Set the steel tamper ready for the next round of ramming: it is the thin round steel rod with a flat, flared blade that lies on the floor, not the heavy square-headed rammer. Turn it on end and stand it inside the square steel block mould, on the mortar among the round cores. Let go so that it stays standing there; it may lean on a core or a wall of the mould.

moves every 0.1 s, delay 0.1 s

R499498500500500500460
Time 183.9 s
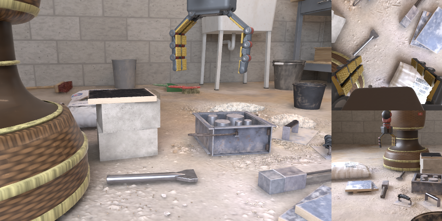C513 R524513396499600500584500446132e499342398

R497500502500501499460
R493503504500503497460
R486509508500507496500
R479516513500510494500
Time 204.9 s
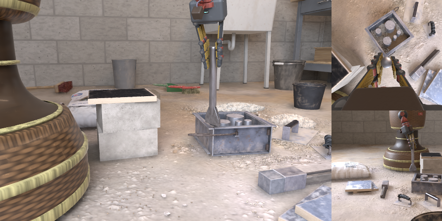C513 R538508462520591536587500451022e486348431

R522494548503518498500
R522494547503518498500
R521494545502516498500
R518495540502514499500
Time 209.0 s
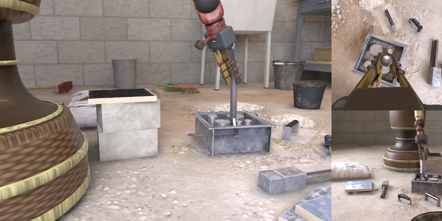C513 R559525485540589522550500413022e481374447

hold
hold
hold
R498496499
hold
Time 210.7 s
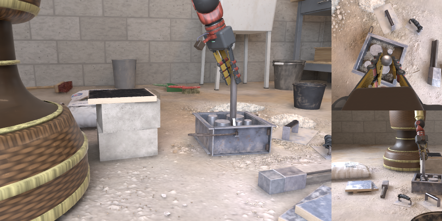C513 R559525485541589522550499413027e480374447

hold
R499497500
R499497500500500500529
R499494500
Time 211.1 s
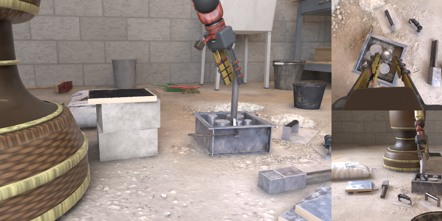C513 R559525485540589522550499413041e480374447

R498489500500500501500
R498478500
R498468499
R496458498
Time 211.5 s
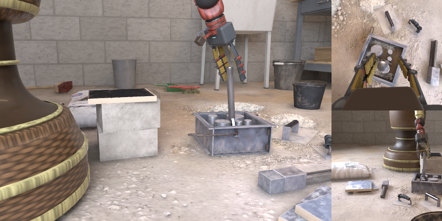C513 R559519485540589522550500413070e481365447

R492453496
R485455494
R479462491
R475473489
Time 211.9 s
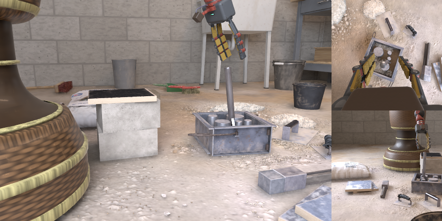C513 R555500483540589523550500413070e476347445

R475481488
R480489491
R487494495
hold
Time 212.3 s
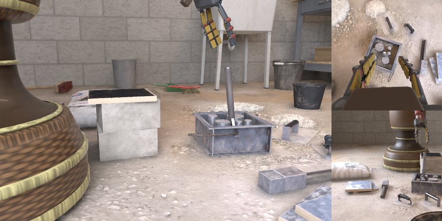C513 R546493479540589523549500413070e469341441

R497499499
hold
hold
hold
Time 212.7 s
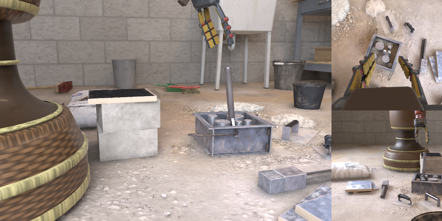C513 R545493479540589522550500413070e469341441

hold
hold
hold
hold
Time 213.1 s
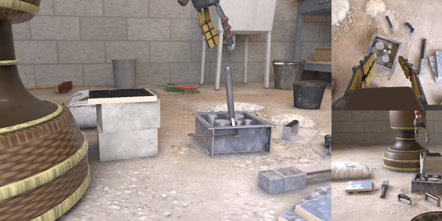C513 R545493479539589522550500413070e469341442

hold
hold
hold
hold
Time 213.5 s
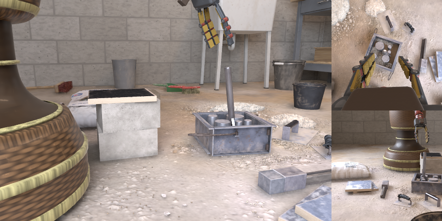C513 R545493479539589522550500413070e469341442

done
